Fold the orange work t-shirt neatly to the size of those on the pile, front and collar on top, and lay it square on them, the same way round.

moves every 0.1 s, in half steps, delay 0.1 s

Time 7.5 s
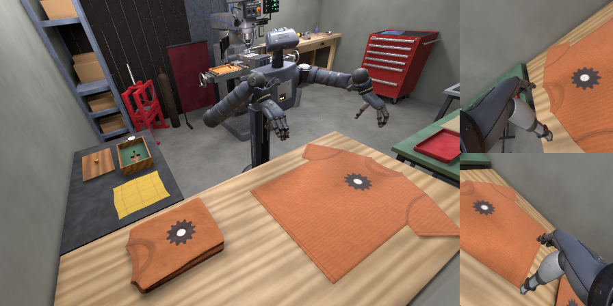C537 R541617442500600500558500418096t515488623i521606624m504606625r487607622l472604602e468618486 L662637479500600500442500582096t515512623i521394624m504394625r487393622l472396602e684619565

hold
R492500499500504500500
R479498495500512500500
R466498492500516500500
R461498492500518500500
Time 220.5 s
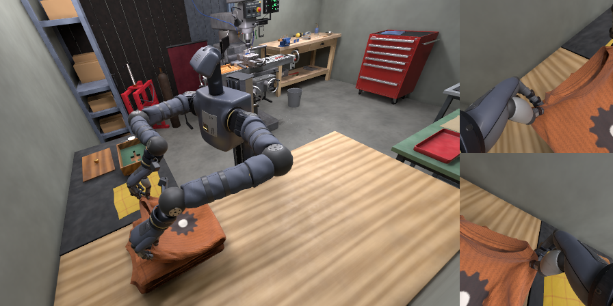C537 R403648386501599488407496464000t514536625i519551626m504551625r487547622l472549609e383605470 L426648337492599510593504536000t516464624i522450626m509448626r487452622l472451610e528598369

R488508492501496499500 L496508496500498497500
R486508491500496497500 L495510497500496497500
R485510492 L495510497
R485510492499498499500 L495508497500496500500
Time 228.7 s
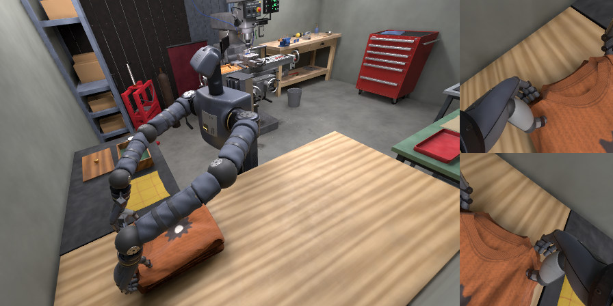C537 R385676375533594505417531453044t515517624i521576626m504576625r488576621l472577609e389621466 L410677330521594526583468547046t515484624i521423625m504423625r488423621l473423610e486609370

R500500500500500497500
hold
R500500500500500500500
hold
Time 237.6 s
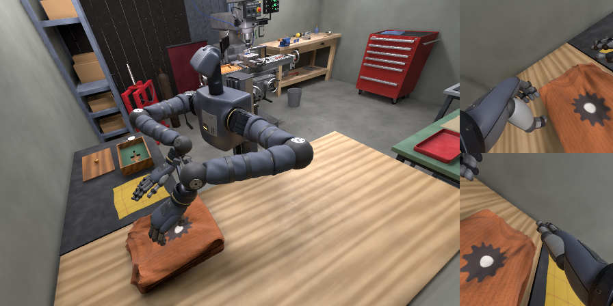C537 R420653392486597482417478448030t555604574i527644597m505653602r483645598l460623585e386602467 L443638343494599511587500549044t515483624i521424625m504423625r488423621l473421609e543598374

R516542497495498515500e518550484
R514542498495498515500e518552487 Le499504499
R514540498495498515500e518554490 Le501492501
R514540498495498515500e519550491
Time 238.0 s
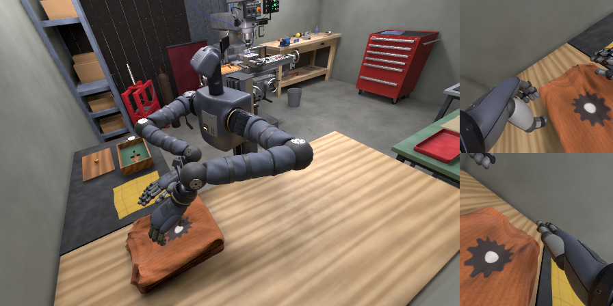C537 R423662391476594477421467448030t555604574i527644597m505653602r483645598l460623585e390613464 L443637343494599511587500549044t515483624i521424625m504423625r488423621l473421609e543598374

R514542498493498517500e519552494
R517542498492496515500e520552496
R517542498494496514500e521550497
R514542498495498515500e523548499
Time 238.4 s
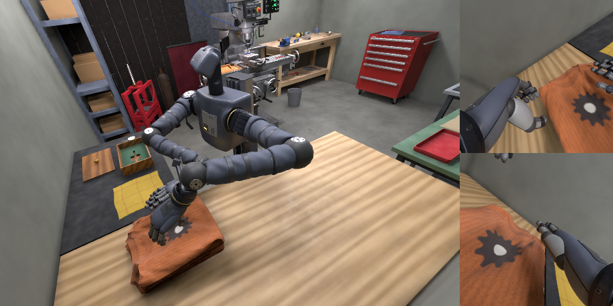C537 R426671391465590472427456448030t555604574i527644597m505653602r483645598l460623585e395625462 L443637343494599511587500549044t515483624i521424625m504423625r488423621l473421609e543597374

R513538499496498514500e524548500
R507522499497498508500e514530501
R503508500
hold
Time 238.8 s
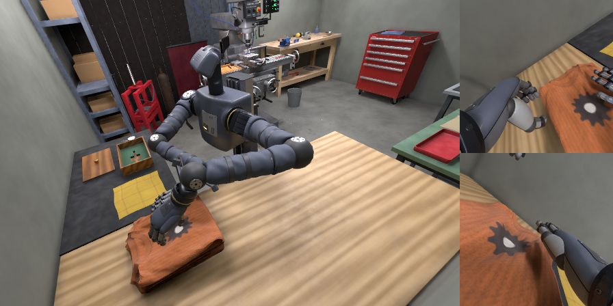C537 R428678390458586469432448449030t555604574i527644597m505653602r483645598l460623585e399634462 L443637343494599511587500549044t515483624i521424625m504423625r488423621l473421609e543597374

hold
R500500500
R500504500
R500510500e503514503
R500512500e502522506
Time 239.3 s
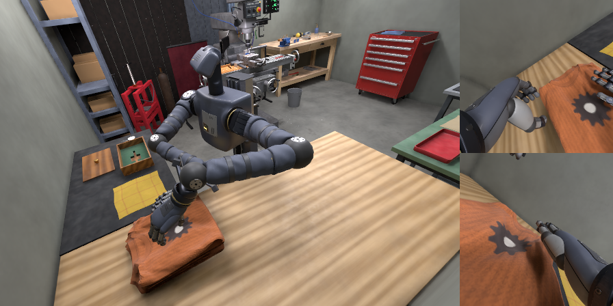C537 R428679390459586469432448448030t555604574i527644597m505653602r483645598l460623585e399635463 L443637343494599511587500549044t515483624i521424625m504423625r488423621l473421609e543597374

R499510501e502522506
R499510501e502520506
R500512500e504516504
R500512500e507520505
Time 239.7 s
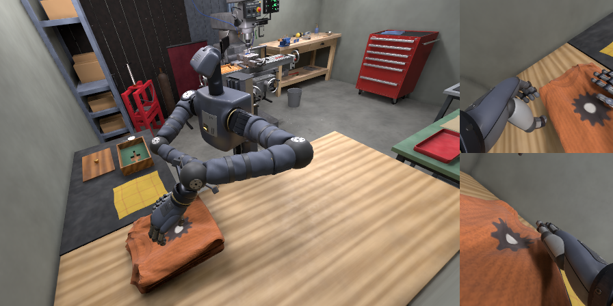C537 R428681390459586469431448449030t555604574i527644597m505653602r483645598l460623585e400639464 L443637343494599510587500549044t515483624i521424625m504423625r488423621l473421609e543597374

R501512501e504520507
R499510501e502518506
R499510501e502516506
R500510500e505518506
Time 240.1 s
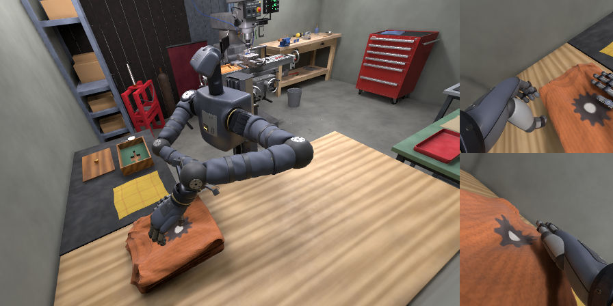C537 R428684390459586469432448449030t555604574i527644597m505653602r483645598l460623585e400643465 L443637343494599511587500549044t515483624i521424625m504423625r488423621l473421609e543597374

R500512500e505518506
R499512501e504516504
R500512500e505516506
R500510500e505518506
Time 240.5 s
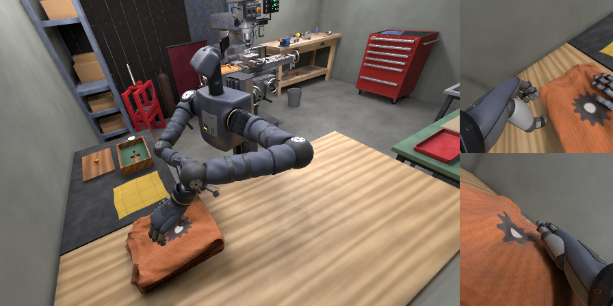C537 R428686390459586469431448449030t555604574i527644597m505653602r483645598l460623585e401646466 L443637343494599511587500549044t515483624i521424625m504423625r488423621l473421609e543597374

R500510500e505518506
R500512500e505516506
R500510500e507516507
R499510501e507516507
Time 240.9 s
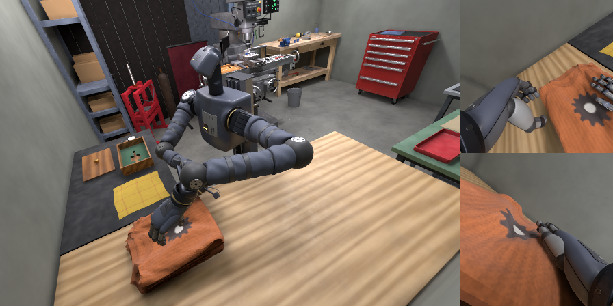C537 R428689390459586469431448449030t555604574i527644597m505653602r483645598l460623585e402651468 L443637343494599510587500549044t515483624i521424625m504423625r488423621l473421609e543597374

R500512503e505516506
R501512501e505516506
R500510500e507516507
R500510500e507516507
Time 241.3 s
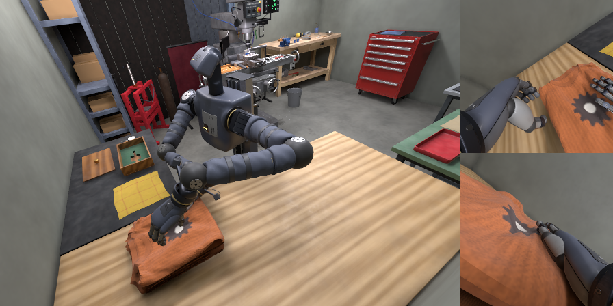C537 R428691390459586469431448449030t555604574i527644597m505653602r483645598l460623585e403654470 L443637343494599511587500549044t515483624i521424625m504423625r488423621l473421609e543597374

R500512500e507516507
R500512500e507516507
R499512501e507514507
R499512501e507514507
